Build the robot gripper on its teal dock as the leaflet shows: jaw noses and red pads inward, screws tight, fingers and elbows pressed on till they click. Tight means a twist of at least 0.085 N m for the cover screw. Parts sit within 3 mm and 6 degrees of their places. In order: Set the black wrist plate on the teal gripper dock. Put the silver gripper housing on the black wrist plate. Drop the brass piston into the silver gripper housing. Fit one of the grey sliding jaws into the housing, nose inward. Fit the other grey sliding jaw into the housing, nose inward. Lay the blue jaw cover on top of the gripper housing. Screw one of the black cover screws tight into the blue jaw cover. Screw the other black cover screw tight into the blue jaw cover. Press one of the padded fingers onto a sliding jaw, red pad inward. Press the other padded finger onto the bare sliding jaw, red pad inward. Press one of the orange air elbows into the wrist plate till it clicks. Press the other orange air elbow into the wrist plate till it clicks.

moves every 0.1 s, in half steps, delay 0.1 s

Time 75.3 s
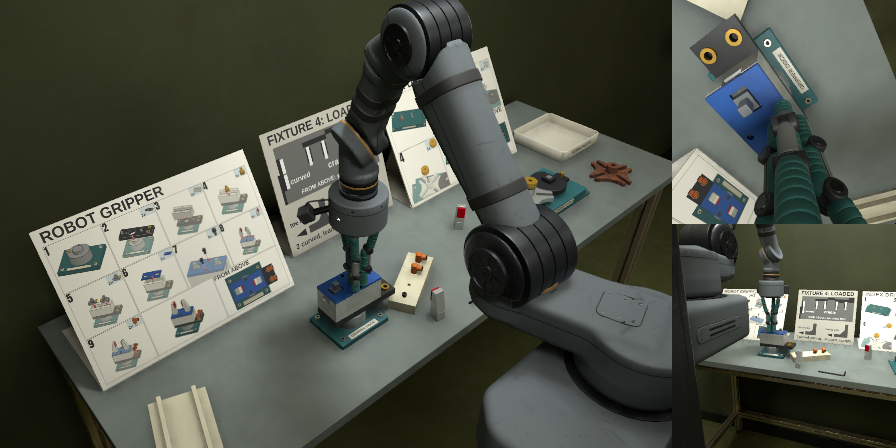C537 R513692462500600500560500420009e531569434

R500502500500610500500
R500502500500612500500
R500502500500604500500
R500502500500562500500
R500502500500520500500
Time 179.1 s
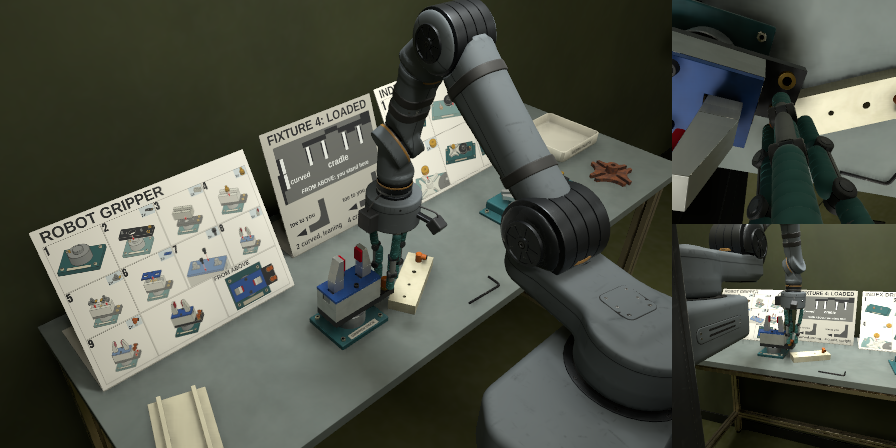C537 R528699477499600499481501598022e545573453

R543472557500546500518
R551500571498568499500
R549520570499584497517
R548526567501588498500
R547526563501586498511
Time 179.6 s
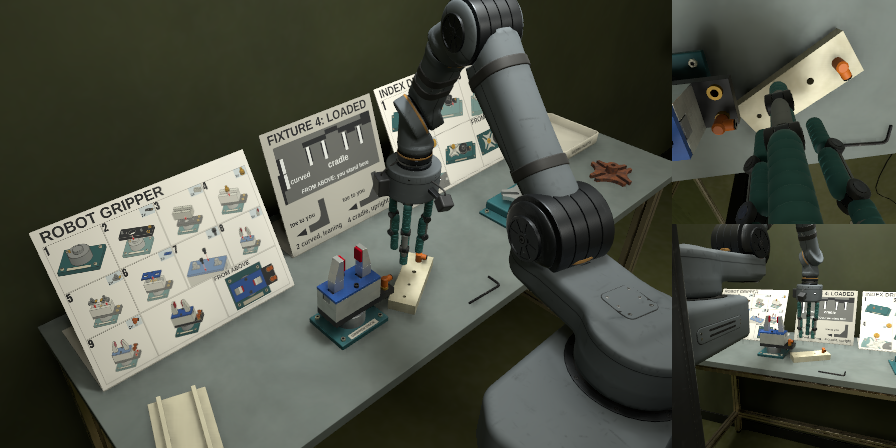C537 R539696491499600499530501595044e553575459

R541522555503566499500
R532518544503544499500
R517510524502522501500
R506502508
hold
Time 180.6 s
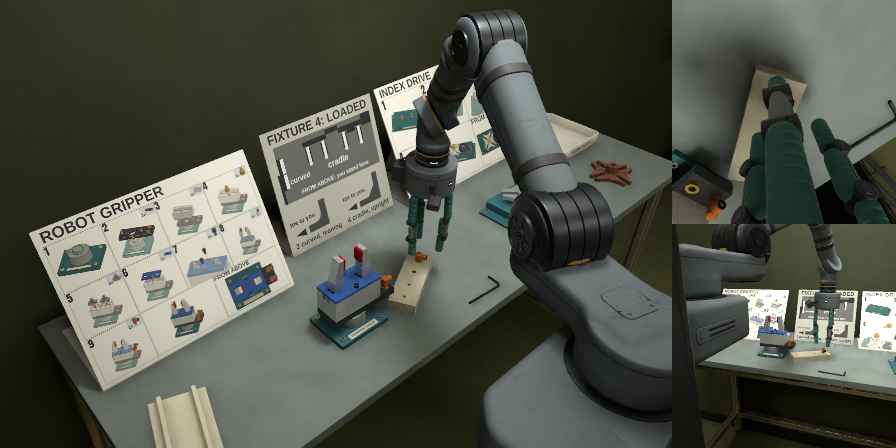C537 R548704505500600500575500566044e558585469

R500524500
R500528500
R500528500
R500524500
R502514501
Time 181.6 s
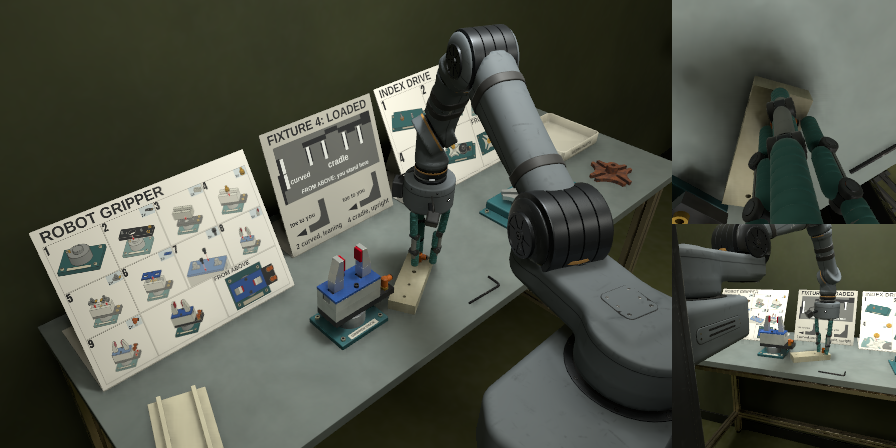C537 R548712505500600500575500566024e557590472

hold
R500498500
R500494500
R500490500
R500488500
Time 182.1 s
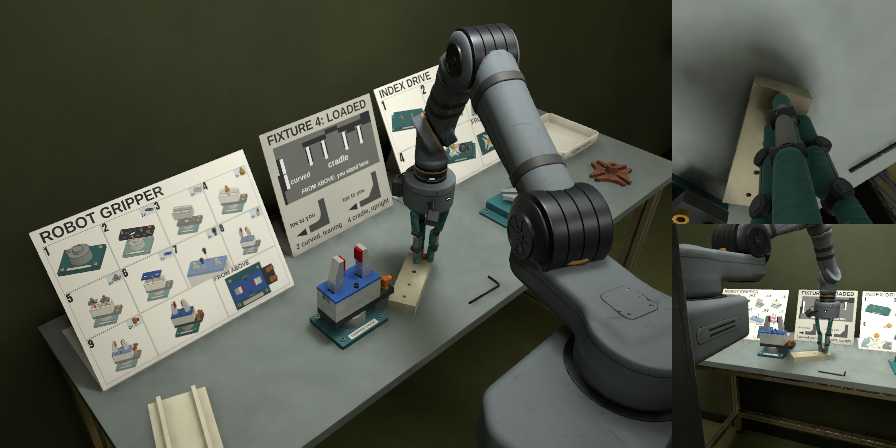C537 R548711505500600500575500566018e557589471

R500486500
R500484500
R500484500
hold
hold
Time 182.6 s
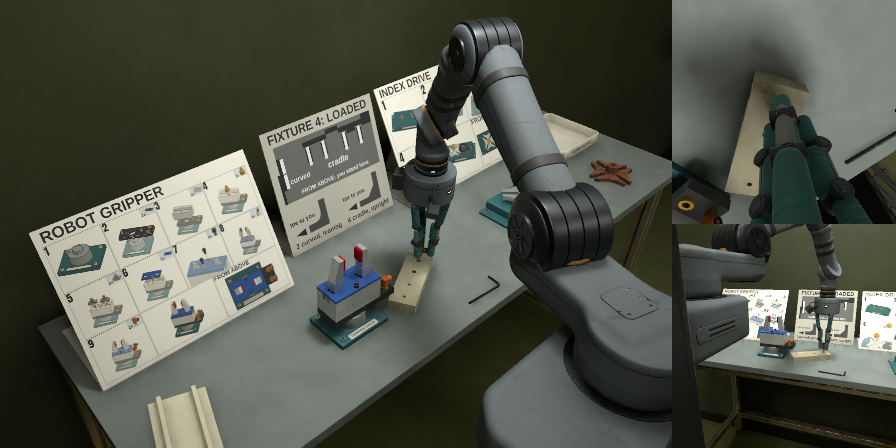C537 R548707505500600500575500566018e558587470

R500500500
R500500500500500500491
R500500500500500500491
R500500500500500500491
hold
hold
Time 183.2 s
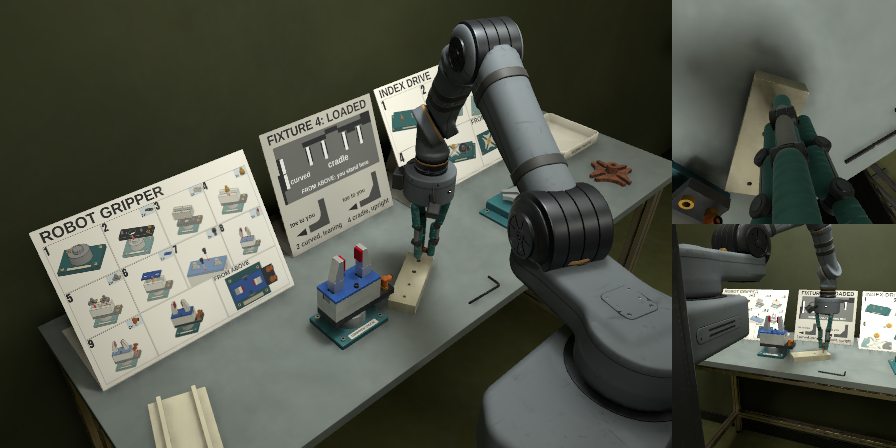C537 R548707505500600500575500566017e558587470

hold
R494478494500498500500
R484458484500490500500
R461458465500464500500
R440470450500436500500
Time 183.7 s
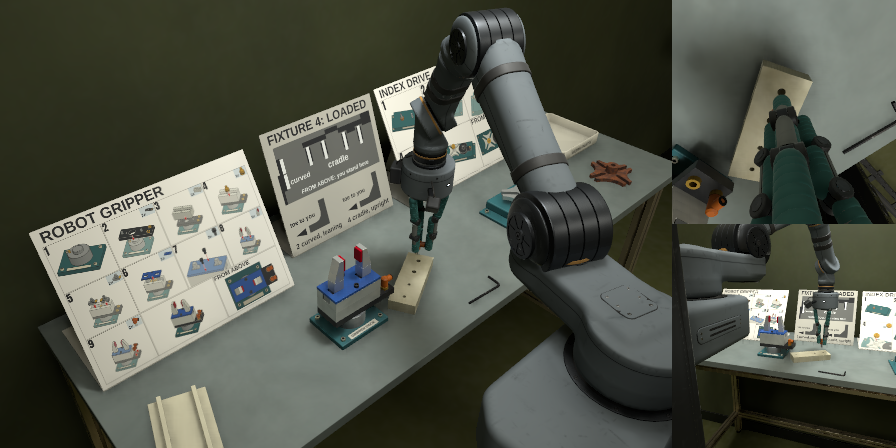C537 R544700501500600501566500575017e556581465

R435480446500422500500
R437484447498416499500
R437486447498418499500
R439488447500424500500
R454500460500448500500
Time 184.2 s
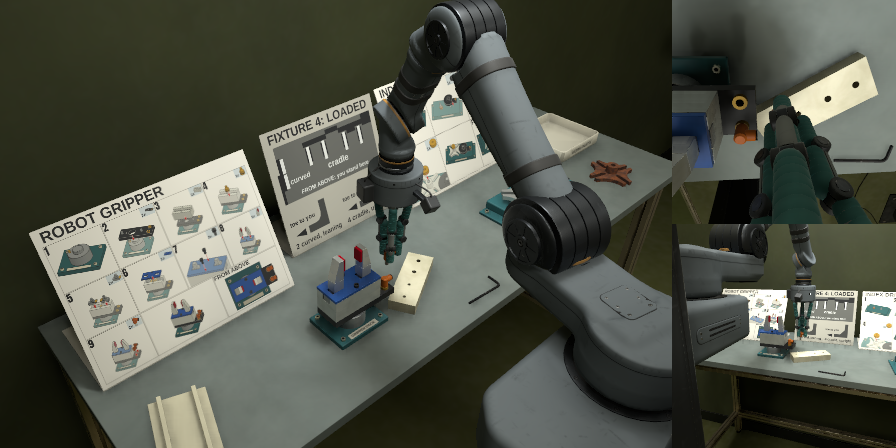C537 R527696486500600501495499600017e545575455

R472514475500472500500
R488514490497488501500
hold
hold
hold
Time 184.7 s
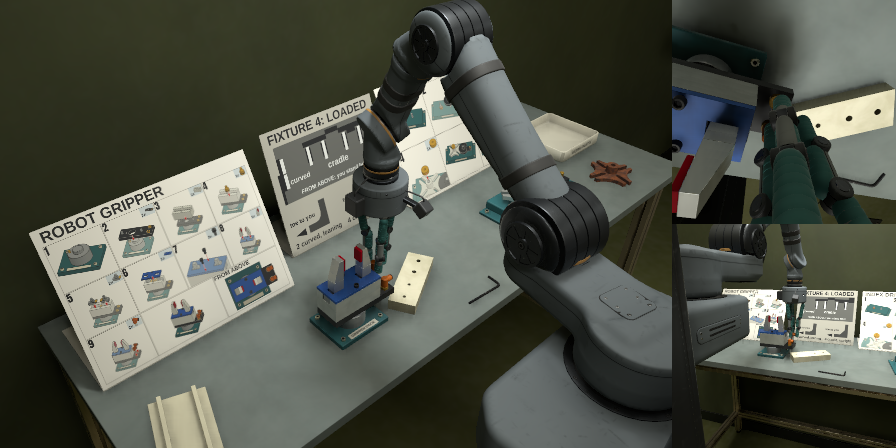C537 R523698483499600500482500598017e542576454

R500500500
R500504500502502501500
R500508500
R500508500501502498500
R499508502
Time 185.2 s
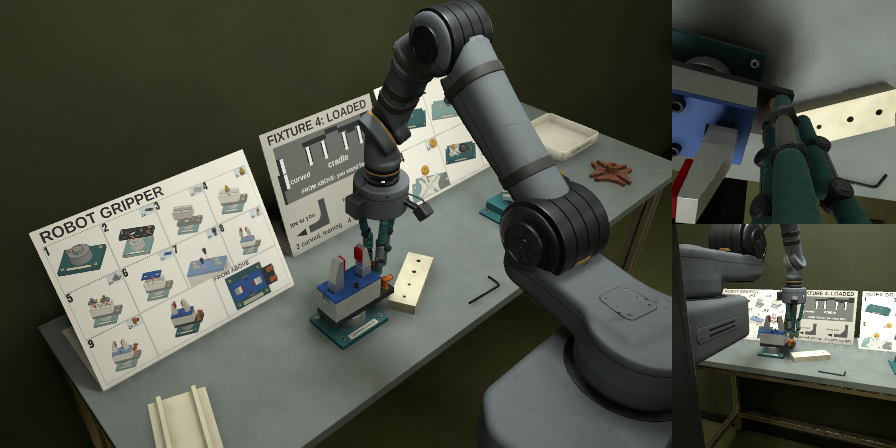C537 R523699483499600501483499599017e542576454

R500508500
R502508501
hold
R500502500
R500500500
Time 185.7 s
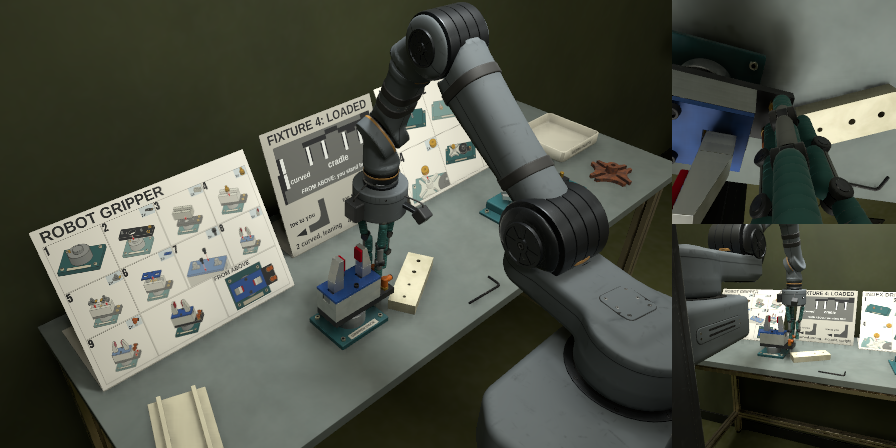C537 R523701483500600501483499599017e541578455

hold
R500500500
R500502500
R500506500
R500508500
R500506500500498500500
R496504499
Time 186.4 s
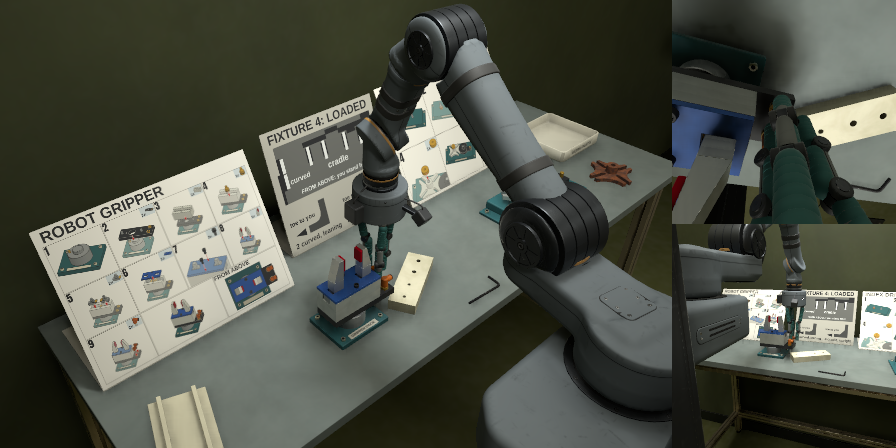C537 R523702483500600501483499598017e540578456

R493504496
R494504494500502500500
R494506494
R494508494
R494510494
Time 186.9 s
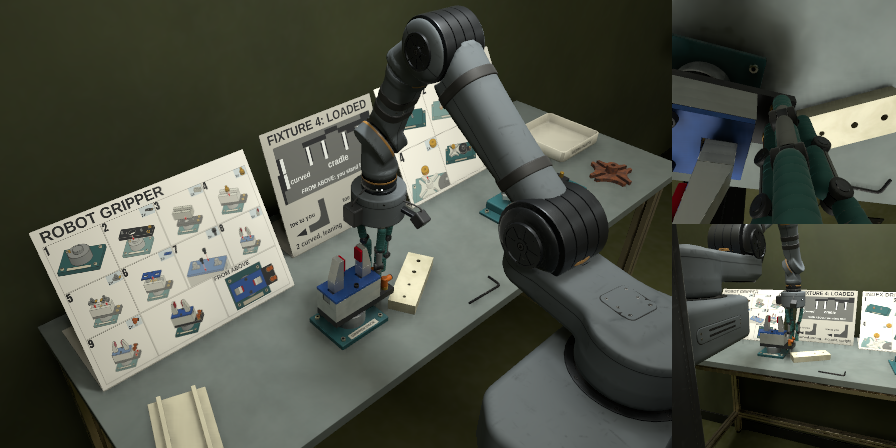C537 R523703483500600501484499599017e539579455

R494512494
R494516494
R494518494
R494520492
R492520491
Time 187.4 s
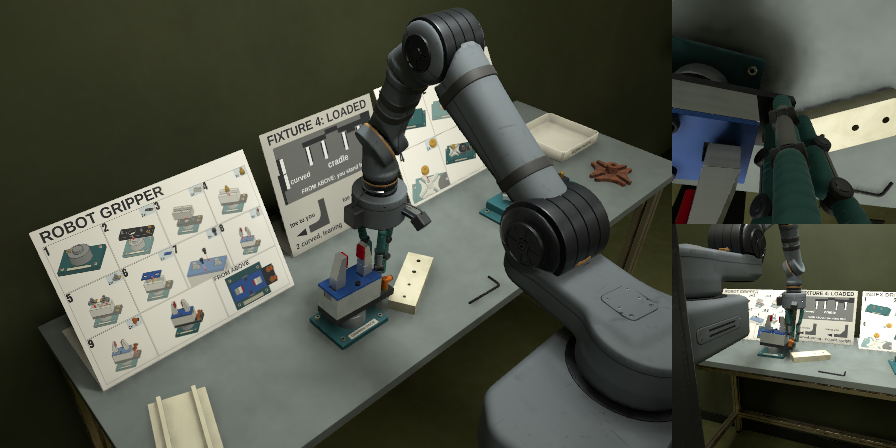C537 R523704483500600501483499599017e539580456

R492520491
R491518489
R491514489
R491510489
R493506489
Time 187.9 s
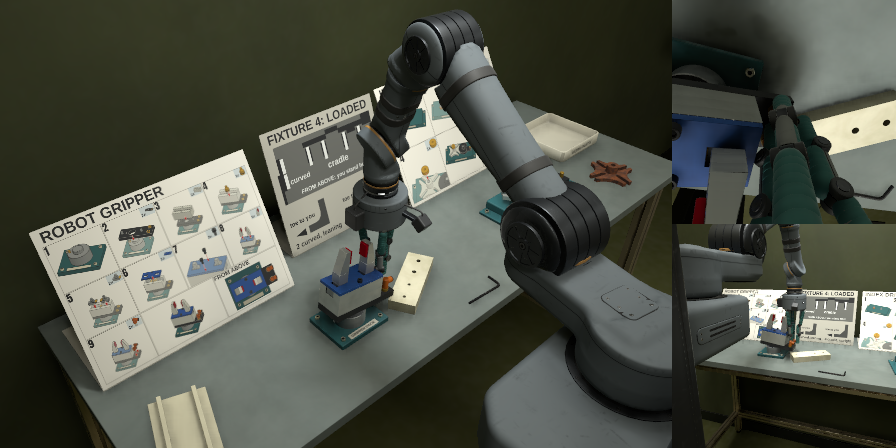C537 R523705484500600501483498599017e539581457

R492502491
R494500492
R496498492
R497498495
R499498497
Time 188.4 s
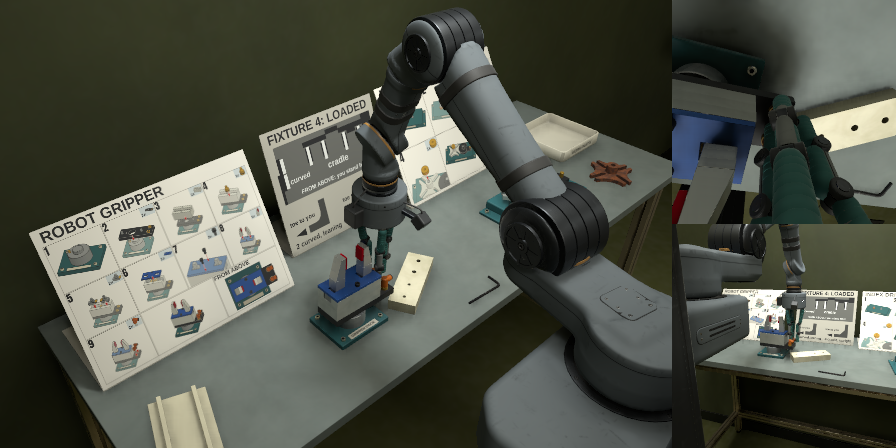C537 R523703483500600501483499599017e540579456

R501498498
R500496500
R500494500500498500500
hold
hold
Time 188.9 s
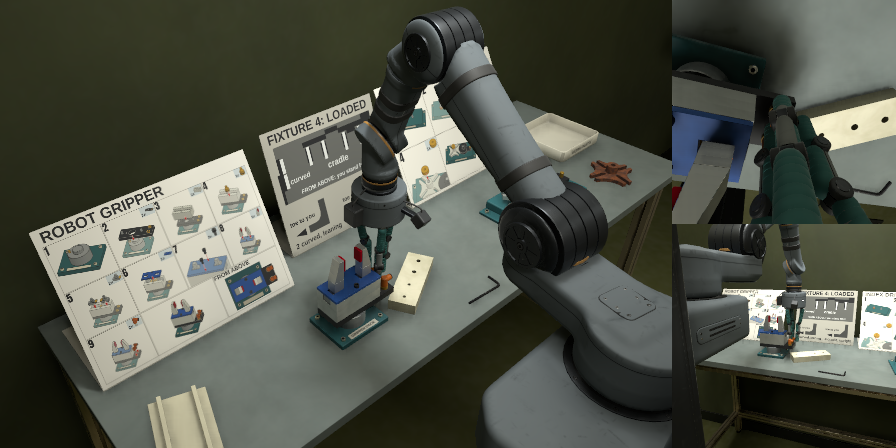C537 R523703483500600501482499598017e540579456

R500496500499500502500
hold
hold
R500500500
hold
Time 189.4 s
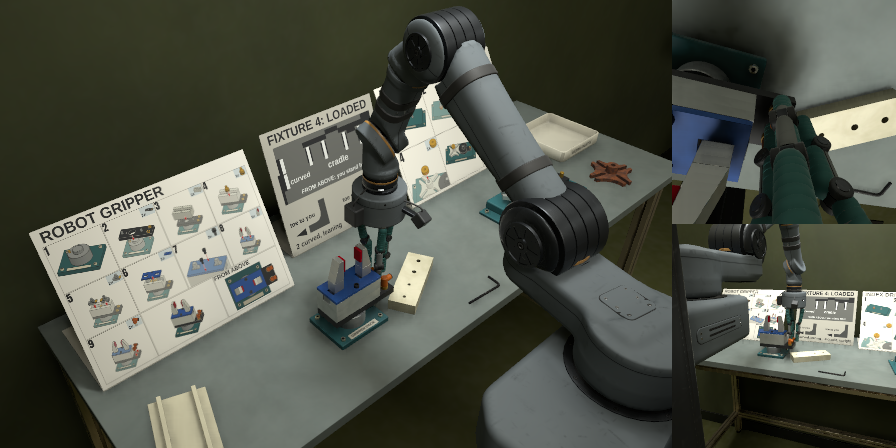C537 R523703483500600501482499598017e540579456

hold
hold
R500500500
hold
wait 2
R500500500500500500510
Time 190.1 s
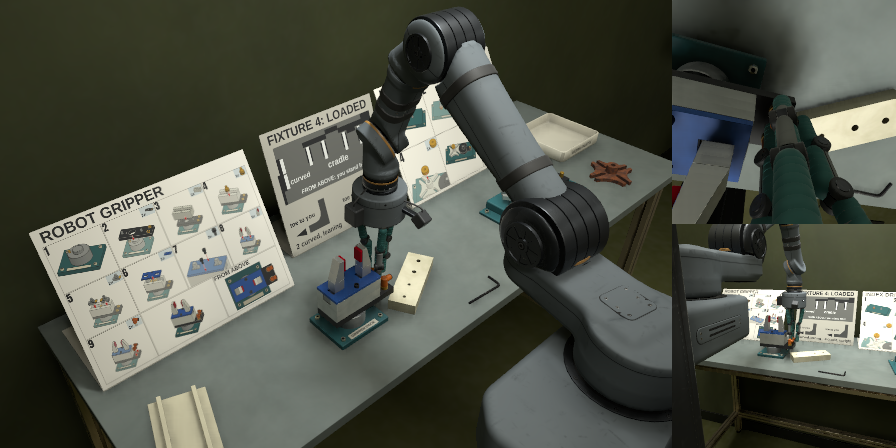C537 R523703483500600500482500598017e540580456

R500500500500500500504
hold
R501484498
R503458499500500500514
R506450494
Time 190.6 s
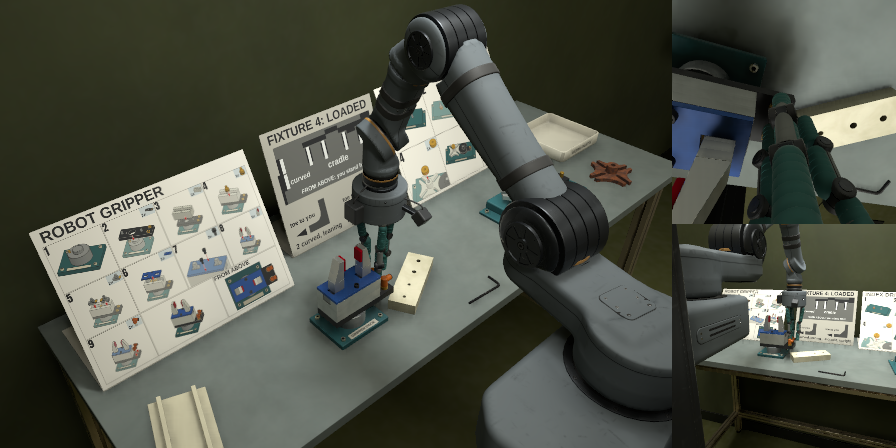C537 R523701483500600500482499598021e541578456

R512456489500500500527
R517466486
R519470485500500500528
R522470484
R522470482499500497524
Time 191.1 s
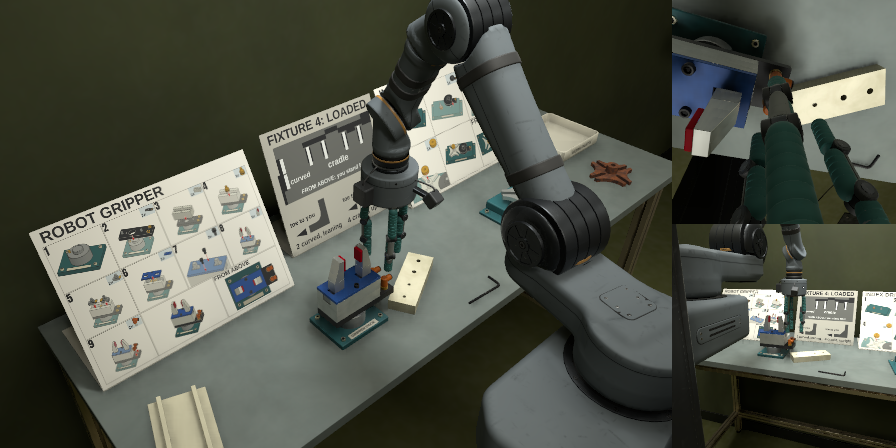C537 R527688479499600501482499598061e548568448

R522470482
R521470481498500499520
R522470482
R522470482500500500523
R522470482
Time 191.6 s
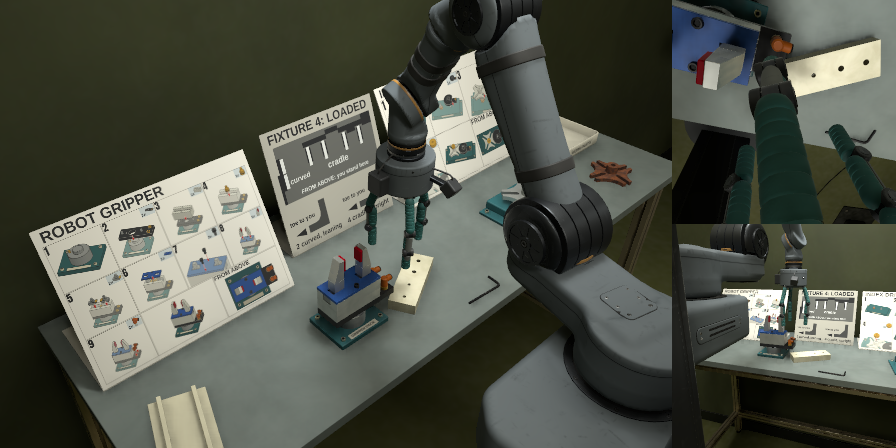C537 R533681475499600501482499598091e553562443

R522470482499500497521
R522470482
R522472482498500499521
R522472482
R520470483
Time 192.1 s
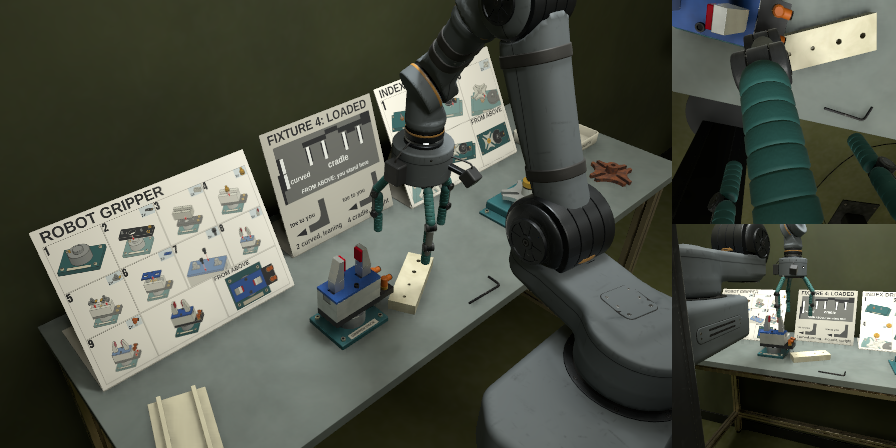C537 R540671469500600501482499598127e561556433

R514478488
R506492495
hold
hold
R500500500
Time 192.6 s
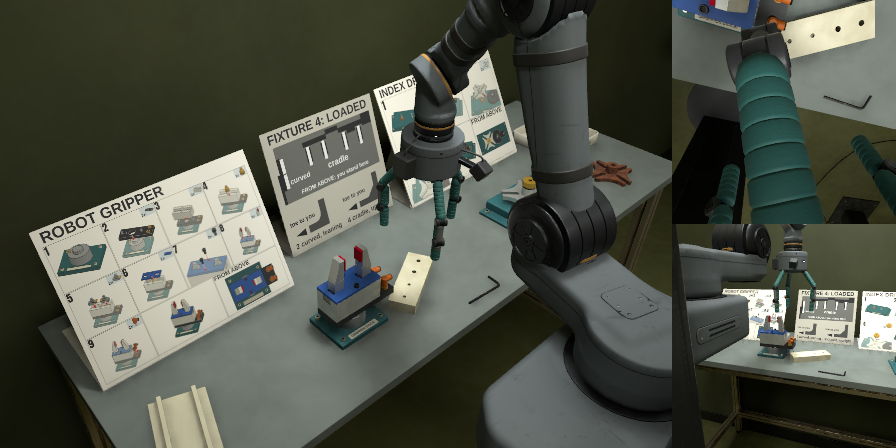C537 R542669468500600500482500598128e564554431

hold
hold
hold
hold
hold
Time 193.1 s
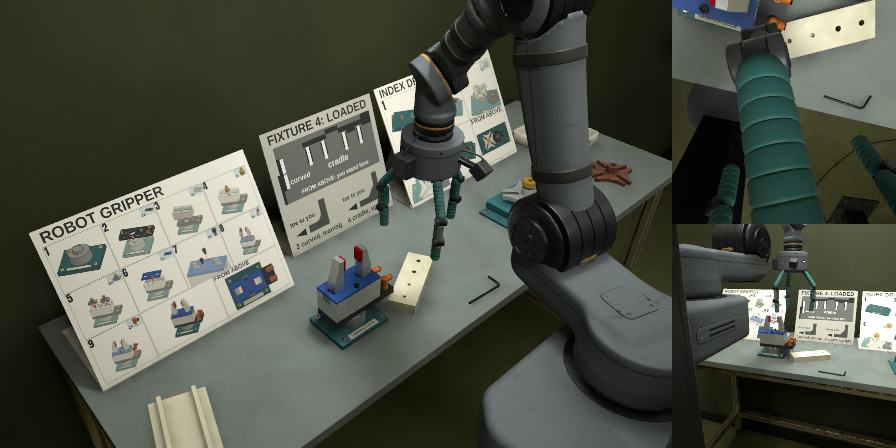C537 R542669468500600500482500598128e563554431

hold
hold
hold
hold
hold
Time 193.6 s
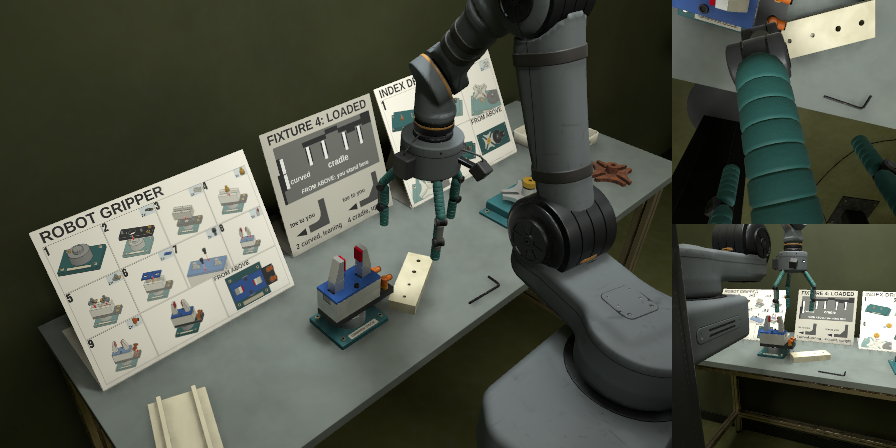C537 R542669468500600500482500598128e563554431

done
